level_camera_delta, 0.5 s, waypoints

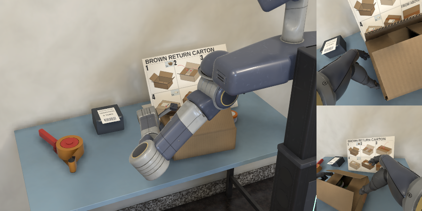R 307 814 1554, -73 68 -11, -28 -14 95, 92, tips 15 -7 125, 24 101 125, 7 100 125, -10 41 66, -22 39 60. L -4 994 1439, 36 93 12, 31 0 -95, 92, tips 15 7 125, 23 -100 125, 7 -100 126, -10 -40 66, -22 -39 59. Base. Camera 1053, -1 51 86, 100 2 0

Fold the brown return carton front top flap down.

R499500500501500500499t500500500m499500500r500500500l500500500 L475445490500500500499t501500500i500501500m500500500r500501500l500500500
